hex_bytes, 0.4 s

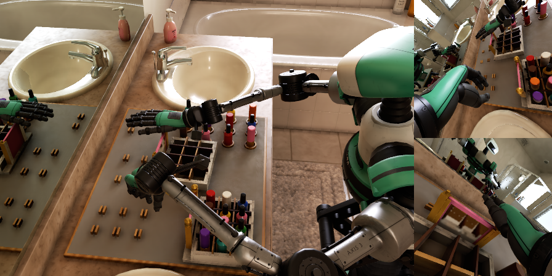R -170 905 1082, -45 89 8, -88 -45 14, 30, tips 56 104 75, 27 144 97, 4 153 102, -18 145 97, -39 123 85. L -126 768 696, 0 100 1, 39 1 -92, 14, tips 15 -32 124, 24 -61 125, 6 -61 126, -10 -40 66, -21 -40 59. Base. Camera 972, 0 64 77, 100 1 0

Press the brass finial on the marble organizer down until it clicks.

7F98B769D800800800B1F800800800800800800800800800800800800800800800800800800800800800DB3800800800800800800800800800800800800800800800800800800
